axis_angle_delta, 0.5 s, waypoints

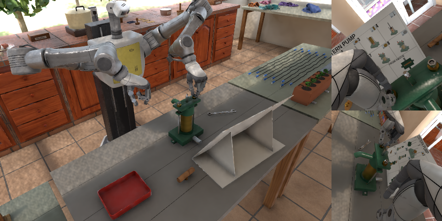R 594 -226 265, -1 0 -100, 51 86 0, 12, tips 15 31 135, 17 71 136, 7 47 80, -11 43 71. L 658 37 224, -1 -1 -100, -100 5 1, 1, tips 17 -38 134, 18 -63 135, 7 -49 68, -11 -47 60. Base. Camera 1269 -652 765, -63 53 -57, 65 76 -3

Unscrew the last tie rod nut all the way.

right position: 0.0 -0.1 -0.1; rotation: 0.92 -0.38 -0.13 0.1; gripper: 1.2; thumb: 0.0 0.0 0.0; index: 0.0 0.0 0.0; middle: 0.0 0.0 0.0; ring: 0.0 0.0 0.0
left position: 0.1 -0.2 0.0; rotation: 0.01 0.00 1.00 63.9; gripper: 0.0; thumb: 0.1 -1.0 -0.3; index: 0.1 1.0 -0.3; middle: 0.0 0.0 0.0; ring: 0.0 0.0 0.0
base: 0.0 0.0 0.0
